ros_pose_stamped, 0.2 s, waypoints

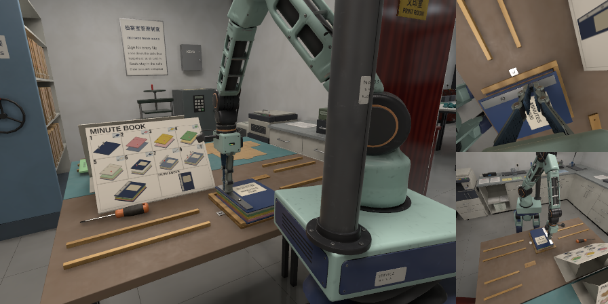R 409 207 72, -1 1 -100, 99 17 -1, 9. Base. Camera -381 355 411, 95 -18 -27, -20 -98 -3
pose: {position: {x: 0.4091, y: 0.2072, z: 0.0724}, orientation: {x: -0.646, y: -0.763, z: -0.001, w: 0.007}}
gripper: {position: 0.0094}
base: {forward: 0.0000, left: 0.0000, turn_left: 0.000}

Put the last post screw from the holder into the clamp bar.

pose: {position: {x: 0.4094, y: 0.2057, z: 0.0717}, orientation: {x: -0.840, y: -0.542, z: 0.002, w: 0.002}}
gripper: {position: 0.0188}
